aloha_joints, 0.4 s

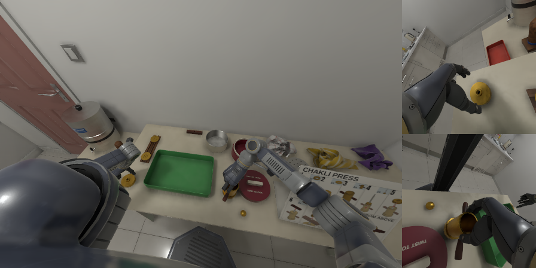R joints 18 53 -81 66 88 -92 -105, 387 -30 101, 0 0 -100, -87 50 0, 54, tips 13 10 124, 24 78 125, 5 78 125, -10 40 61, -21 40 55. L joints 99 63 -118 94 31 -92 135, 249 524 78, 0 0 -100, 53 -85 0, 88, tips 15 5 125, 24 -98 126, 6 -99 125, -10 -40 66, -21 -39 59. Torso joints 702. Base. Head 20 49. Camera 106 29 760, 62 23 -75, 35 -94 0
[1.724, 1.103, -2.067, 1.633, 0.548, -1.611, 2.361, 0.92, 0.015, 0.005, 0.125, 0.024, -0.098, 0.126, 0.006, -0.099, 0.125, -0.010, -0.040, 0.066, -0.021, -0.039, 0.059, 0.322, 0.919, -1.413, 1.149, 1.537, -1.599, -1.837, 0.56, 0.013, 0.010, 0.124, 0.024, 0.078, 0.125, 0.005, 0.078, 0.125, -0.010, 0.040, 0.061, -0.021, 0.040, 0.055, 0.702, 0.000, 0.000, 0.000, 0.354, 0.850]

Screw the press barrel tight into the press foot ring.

[1.723, 1.104, -2.066, 1.633, 0.548, -1.612, 2.361, 0.93, 0.015, 0.005, 0.125, 0.024, -0.098, 0.126, 0.006, -0.099, 0.125, -0.010, -0.040, 0.066, -0.021, -0.039, 0.059, 0.700, 0.692, -1.464, 1.486, 1.268, -1.285, -1.164, 0.40, 0.018, 0.054, 0.112, 0.022, 0.056, 0.120, 0.005, 0.056, 0.118, -0.010, 0.041, 0.057, -0.021, 0.040, 0.052, 0.702, 0.000, 0.000, 0.000, 0.354, 0.850]
